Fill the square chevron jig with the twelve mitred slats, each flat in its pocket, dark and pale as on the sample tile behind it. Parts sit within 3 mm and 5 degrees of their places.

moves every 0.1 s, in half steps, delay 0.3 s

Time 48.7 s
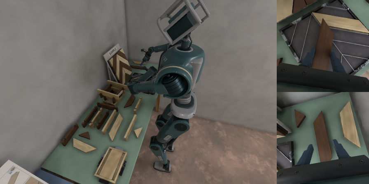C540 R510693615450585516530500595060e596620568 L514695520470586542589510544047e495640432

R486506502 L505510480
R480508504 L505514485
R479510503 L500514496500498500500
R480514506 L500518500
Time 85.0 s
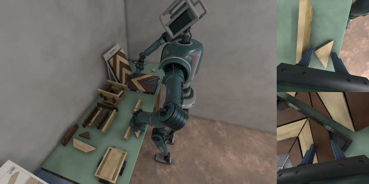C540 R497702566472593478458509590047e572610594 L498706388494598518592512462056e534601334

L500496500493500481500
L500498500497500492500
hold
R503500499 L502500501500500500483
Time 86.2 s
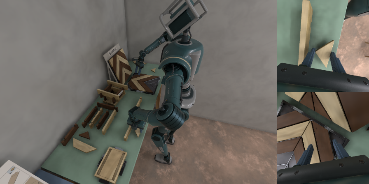C540 R497695566472593478458509590060e575608595 L498699388505599513592500462045e535601334

hold
hold
hold
hold
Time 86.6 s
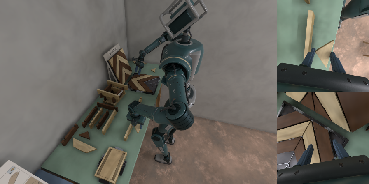C540 R497695566472593478458509590060e575608595 L498691388505599513592500462045e540599333

R500492504502508501500 L481492493498492499500
R501484516501516503500 L459480489499484497500
R506478543500526504500 L430470498499474497500
R511476570501532507500 L410466513499470497500
R515480594501534507500 L404470539499470497500
R518486606501532507500 L414476565499474497500
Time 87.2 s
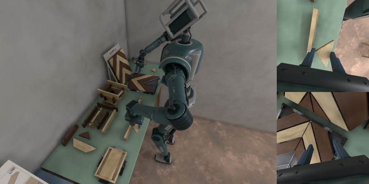C540 R497693569469593481465508593060e579607596 L492688387506599513595499469045e536600334

R519492609502528505500 L436482587499478497500
R519494609502526505500 L456486601499482497500
R519496609504524506500 L475490610501484498500e411506548
R521500610504524506500 L486492613500486500500
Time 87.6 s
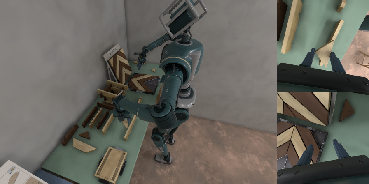C540 R501689589461591490488506599060e590605596 L474682397505599513599496490045e517603340

R521502610503526504500 L497494614500486500500
R518504611503526504500e497498501 L508496614501488498500
R517508610505528504500e488496501 L518498612501488498500
R516510607506530507500e484504501 L526498610501488498500
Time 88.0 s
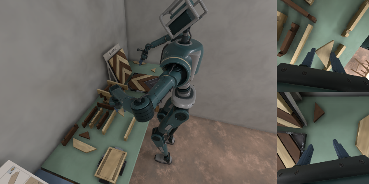C540 R506688612456590499506504600060e594606596 L468680420504599513600495501045e499604352

R511512594506530505500 L535498608501488498500
R508516577505528504500 L542500606501486498500
R499516548503522504500 L553502603501486498500e454512589
R499514526504512502500 L560502597501486498500e460510589
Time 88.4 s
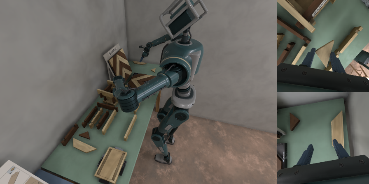C540 R510690635454588511526502596060e591606596 L472680444504599514599494510045e485606368

R498508510 L567504592503484499500e468514591
R501504503500502500500 L572508585501480498500e475522590
L577516581502474496500e483530592
L574524577502470496500e488530590
